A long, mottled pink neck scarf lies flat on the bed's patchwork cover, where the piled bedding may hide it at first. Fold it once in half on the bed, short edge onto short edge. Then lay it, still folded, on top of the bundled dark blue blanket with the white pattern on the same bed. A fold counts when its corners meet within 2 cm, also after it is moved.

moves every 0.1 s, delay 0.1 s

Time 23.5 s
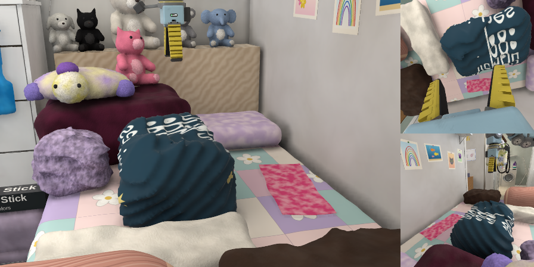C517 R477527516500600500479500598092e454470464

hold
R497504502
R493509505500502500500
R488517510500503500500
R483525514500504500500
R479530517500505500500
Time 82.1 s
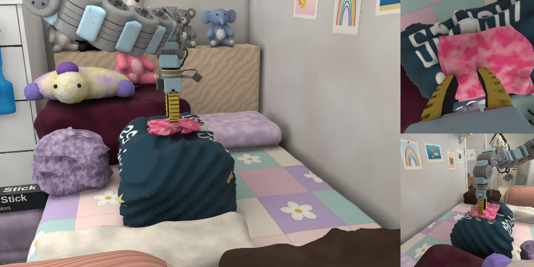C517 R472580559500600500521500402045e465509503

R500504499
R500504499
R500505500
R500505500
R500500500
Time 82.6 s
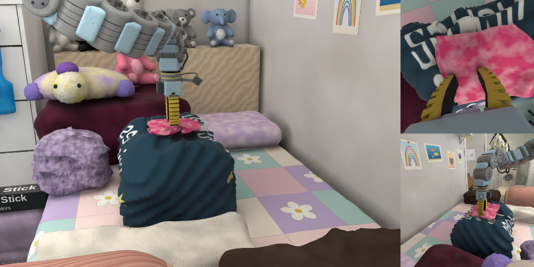C517 R472582559500600500521500402045e465510503

hold
hold
hold
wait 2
R501501500
hold
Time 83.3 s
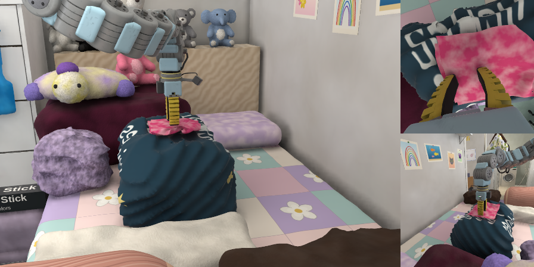C517 R472582559500600500521500402045e465510503

R500501500
hold
hold
R499501502
R497501505
R495501508
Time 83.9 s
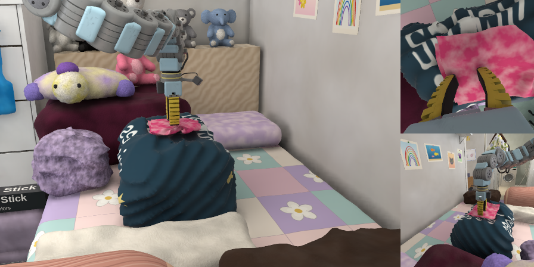C517 R471582560500600500521500402044e464510504

R493501510
R492501512
R492501513
R492500514
R491500515
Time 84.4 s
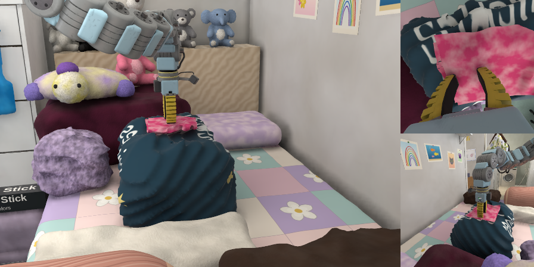C517 R468582565500600500521500402044e463511508

R491500516
R491500516
R491501514
R493501512
R494501510
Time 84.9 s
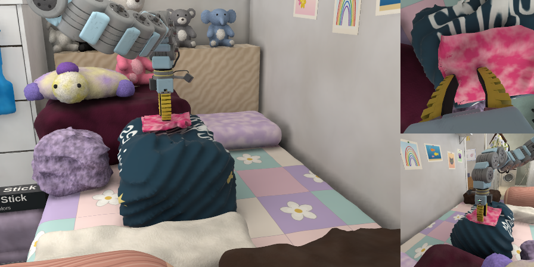C517 R464582573500600500521500402045e459512516

R495501508
R496501505
R498501502
hold
hold
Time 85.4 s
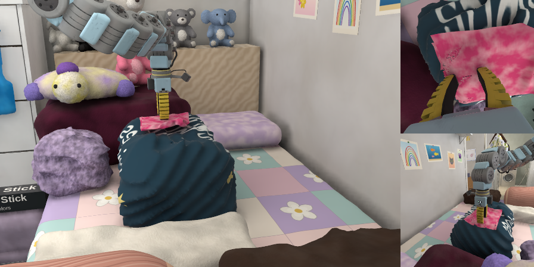C517 R462582576500600499521499402045e457512520

R499495500
R499489500
R501481499
R502474497501501500520e512481495
R502466493e516475492
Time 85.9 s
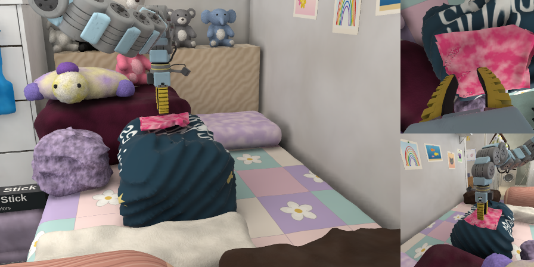C517 R462574575500600500521500402048e460507518

R502460489500500500535
R503458487e516475490
R504458488499500501511e517471491
R504465489e514476494
R502475492e510484496
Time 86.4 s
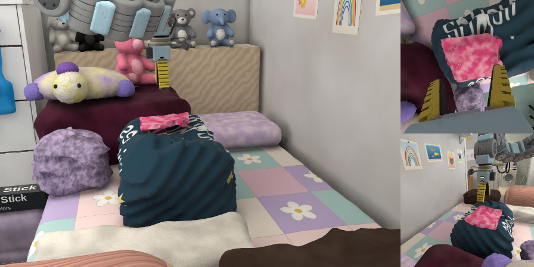C517 R463554569501600501521501402092e467496513

R501488496
R500496499
hold
hold
hold
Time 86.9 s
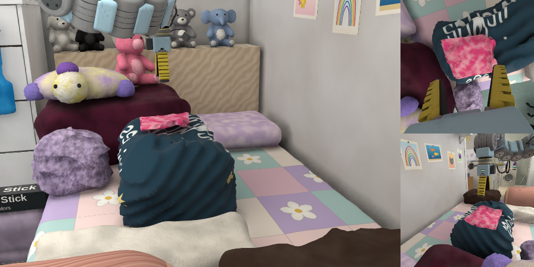C517 R464549568500600500521500402092e470492512

hold
hold
hold
hold
hold
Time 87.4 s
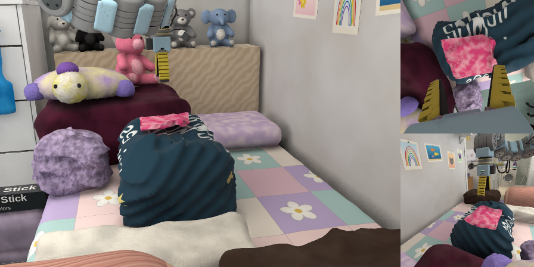C517 R464549568500600500521500402092e470492512

hold
hold
hold
hold
hold
